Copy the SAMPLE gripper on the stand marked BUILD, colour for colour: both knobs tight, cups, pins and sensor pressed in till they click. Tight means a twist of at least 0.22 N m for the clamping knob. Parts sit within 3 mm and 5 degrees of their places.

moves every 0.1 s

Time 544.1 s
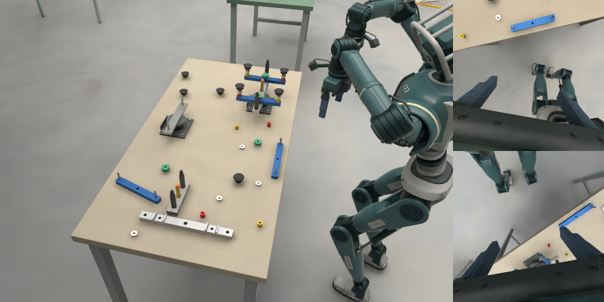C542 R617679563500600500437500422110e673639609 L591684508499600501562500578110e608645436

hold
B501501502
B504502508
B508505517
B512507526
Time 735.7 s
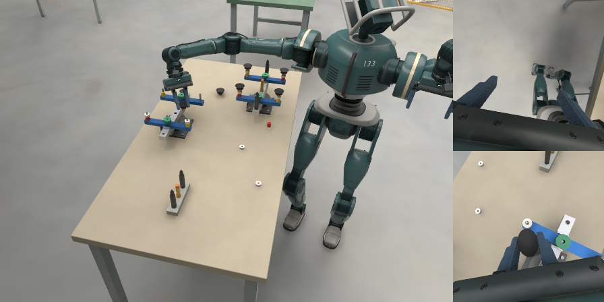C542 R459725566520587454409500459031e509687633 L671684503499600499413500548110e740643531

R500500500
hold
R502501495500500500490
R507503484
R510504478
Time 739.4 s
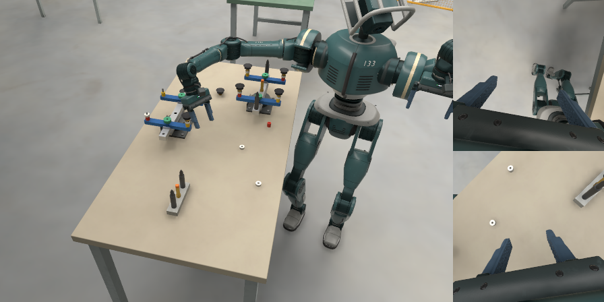C542 R482727541530590468428500431064e507686619 L671684503499600499412500548110e740643531

R534519474502481502500
R534520474502482502500
R533519473502482503500
R533519473502482503500
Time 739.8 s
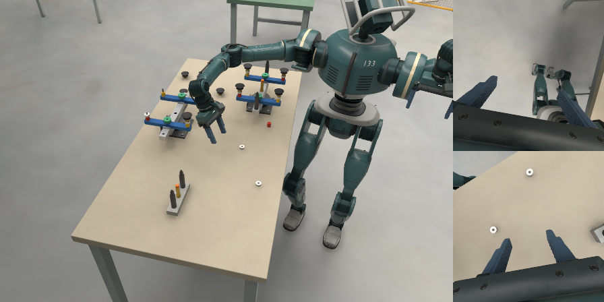C542 R496735530534592480449500414064e508689609 L671684503499600499413500548110e740643531

R533519473501482503500
R533520473501482503500e508505470
R533520473501482503500e510504468
R532519473501482503500e512504467
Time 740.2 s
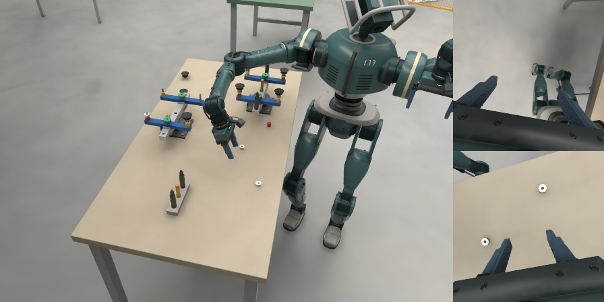C542 R511745517533594492477500403064e512691595 L671684503499600499412500548110e740642531

R532519473501482504500
R532519473500482504500
R532518473500482503500
R532519473500482503500
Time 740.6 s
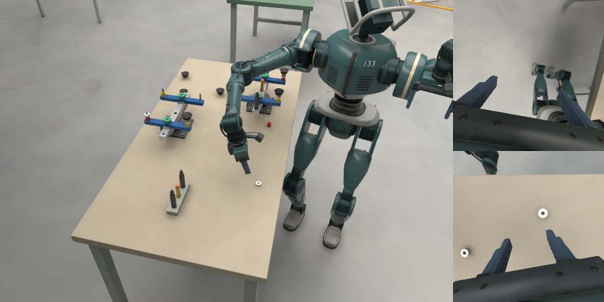C542 R525753505530595501504500400064e519694580 L671684503499600499413500548110e740643531

R531519473500482503500
R526516478499485503500
R520512484499489503500
R510506491
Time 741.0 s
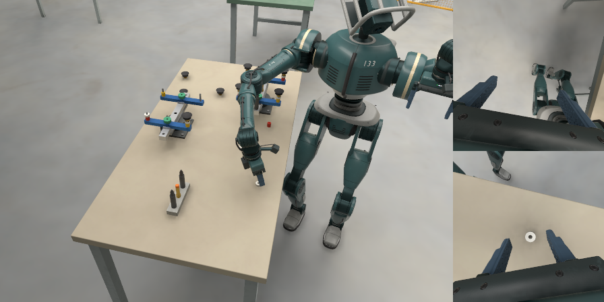C542 R535759497525597506524500403064e528697568 L671684503499600499413500548110e740643531

R503502496500498500500
hold
hold
R499505501499500500482
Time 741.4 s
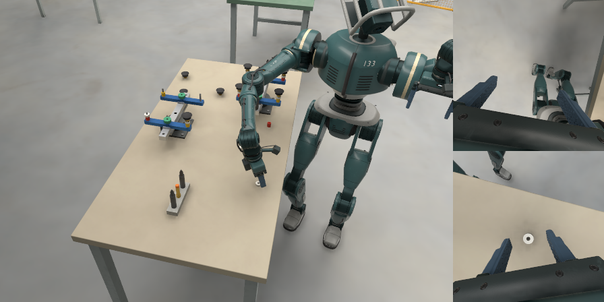C542 R535759496525597507524500403064e529698566 L671684503499600499413500548110e740643531

R499510502
R499514502
R500514501e501503499
R500511500
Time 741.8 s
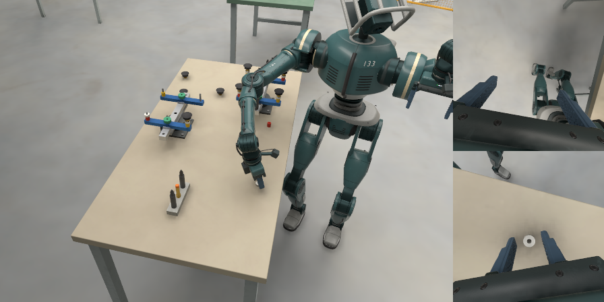C542 R535765497525597506524500403046e529700567 L671684503499600499412500548110e740643531

R499507500
hold
R500502500
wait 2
R500500500500500500460
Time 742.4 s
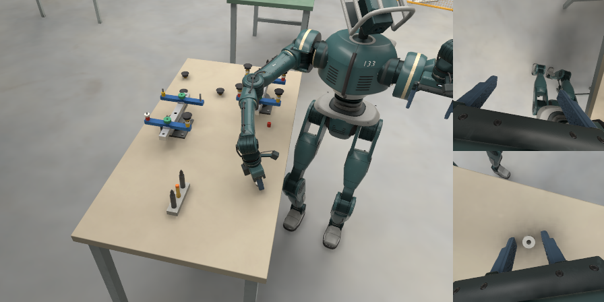C542 R535766497525597506524500403046e530700567 L671684503499600499413500548110e740643531

R500500500500500500460
R500500500500500500460
R500500500500500500464
hold
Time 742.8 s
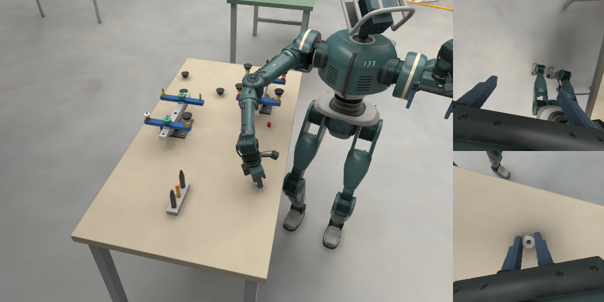C542 R535766497525597506524500403022e530700567 L671684503499600499413500548110e740643531

hold
R499497501
R494487504500498500500
R486475509500494500500
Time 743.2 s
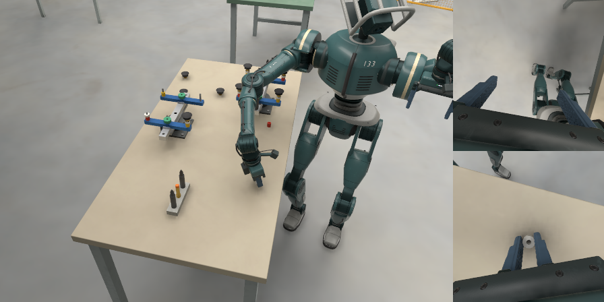C542 R534764497525597506525500403021e529699568 L671684503499600499413500548110e740643531

R474471517501488500500
R464473524501484500500
R460475527500482500500
R460476528500481500500
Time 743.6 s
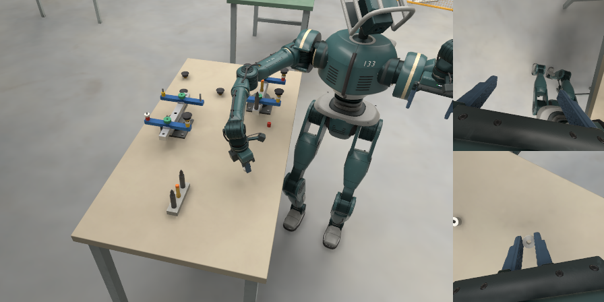C542 R523754505524597511542500409021e523694573 L671684503499600499413500548110e740643531

R460476529501481500500e489483514
R461475530501481501500
R462474531501481501500
R462475532501481500500
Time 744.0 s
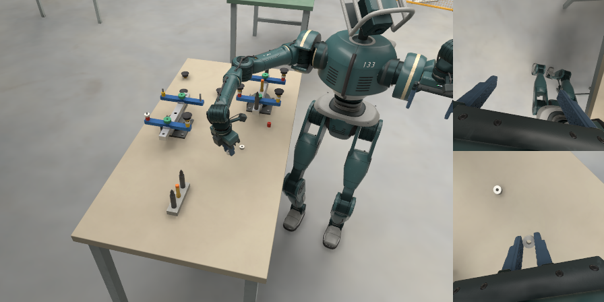C542 R504742519519597517568500427021e518687580 L671684503499600499412500548110e740644531

R463475532501481500500
R464476532500481500500
R465475533500481500500
R465475534501481500500
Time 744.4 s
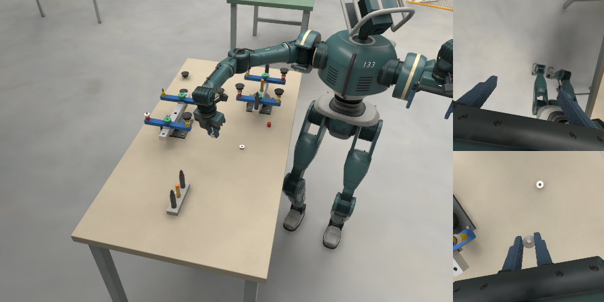C542 R489731533514597522586499448021e514683588 L671684503499600499413500548110e740644531

R466475534501481501500e494484519
R467476535501481501500
R468480536501481500500
R468486536500481500500
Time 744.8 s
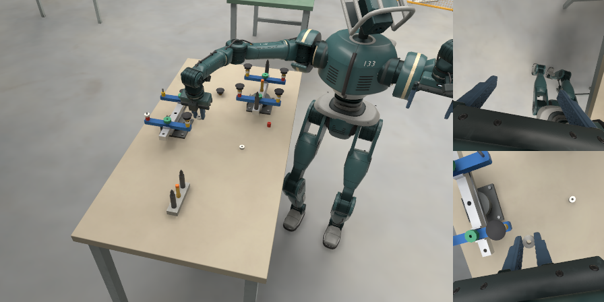C542 R475721548507597525597500474021e512677596 L671684503499600499413500548110e740643531

R469492536500481500500
R470497537501480500500
R471500538501481500500
R471501539500481500500
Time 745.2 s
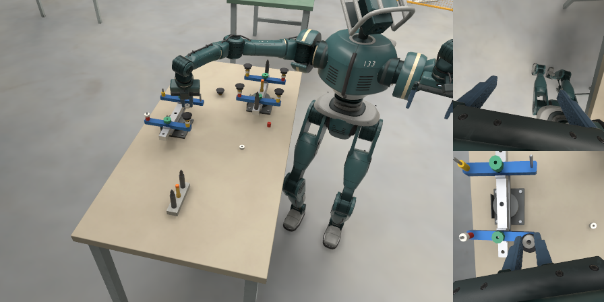C542 R463719562500597526600500499021e509677606 L671684503499600499413500548110e740643531

R472503539500481500500
R474504539500481501500e496500528
R475506540500481501500
R475507541500481500500
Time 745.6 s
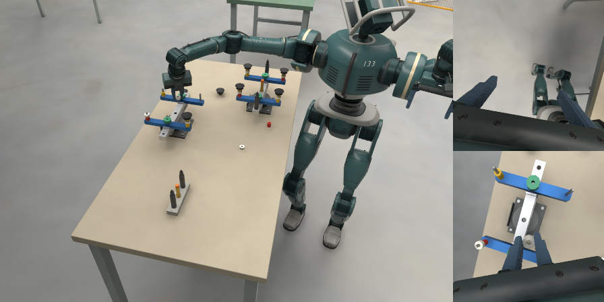C542 R451721581492597524596500529021e508678619 L671684503499600499413500548110e740643531

R475507542501481500500
R476507542501481500500
R478507542500481500500
R479507542500481500500
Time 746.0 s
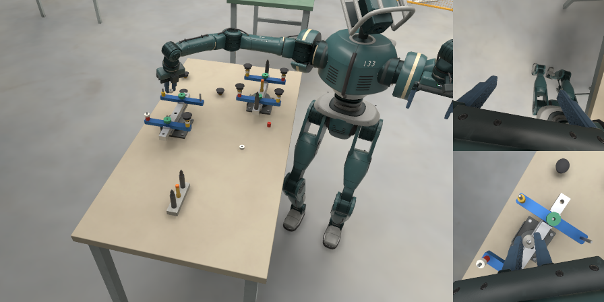C542 R442724596487597522586500552021e508681630 L671684503499600499413500548110e740643531

R482506537500484501500
R487504528501488501500
R493502515501493500500
hold
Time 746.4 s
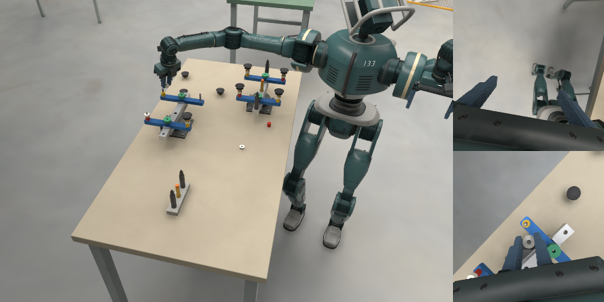C542 R435726611482596519572500569021e510682637 L671684503499600499413500548110e740643531

hold
hold
R493504506499500500500
R485507512
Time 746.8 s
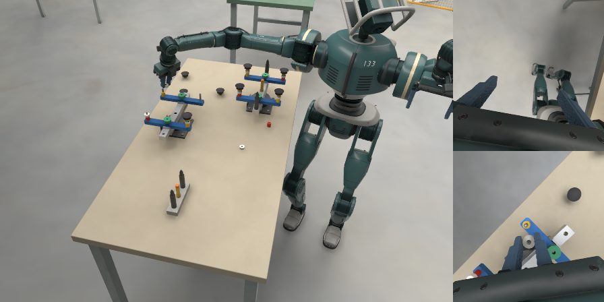C542 R434727611482597519572500569021e509682636 L671684503499600499413500548110e740643531

R486509512499500499500
R491508507
R496508504499500500500
R499508501
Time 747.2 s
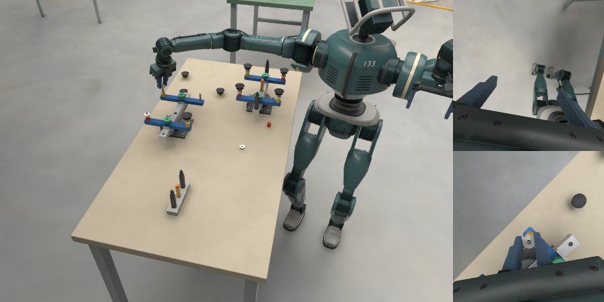C542 R430731615483597517572501569021e509683633 L671684503499600499413500548110e740643531

R500509500
R500510500
R500512500
R500514500
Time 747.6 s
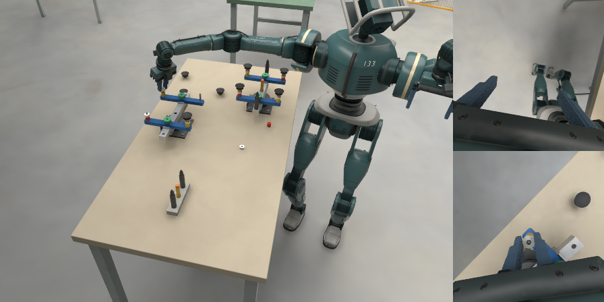C542 R429735615483597517572501569021e509684633 L671684503499600499413500548110e740643531

R500510500
hold
hold
hold
R500503500500500499522
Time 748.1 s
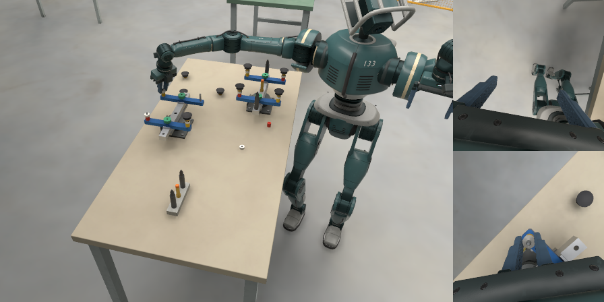C542 R429737615482597517572501569021e509685633 L671684503499600499413500548110e740643531

hold
hold
hold
hold
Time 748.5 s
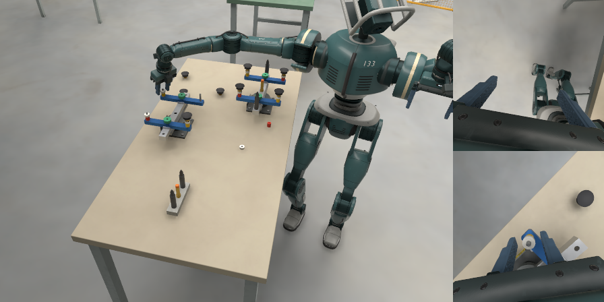C542 R429738615483597517572500569043e509685633 L671684503499600499413500548110e740643531

hold
R501492498
R502480495
R507475486501501501500e500489499
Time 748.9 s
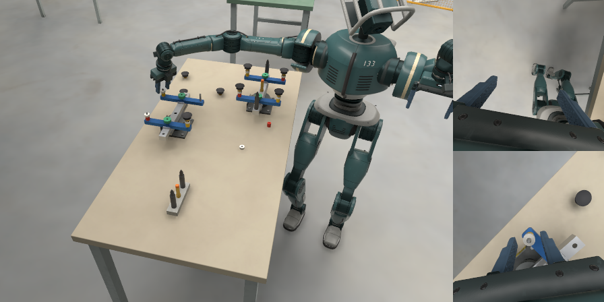C542 R430734614483597517572501569043e509684633 L671684503499600499413500548110e740643531

R513479473501502501500
R519486463502502501500
R523490457502502501500
R526491455502503502500
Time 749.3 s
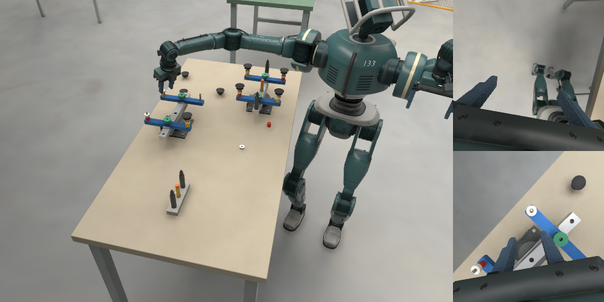C542 R437727600482596520574500567043e509681631 L671684503499600499412500548110e740643531

R528492456501503502500
R530492457501503501500
R532491459502503501500e499493484
R534491461502504501500e500491484
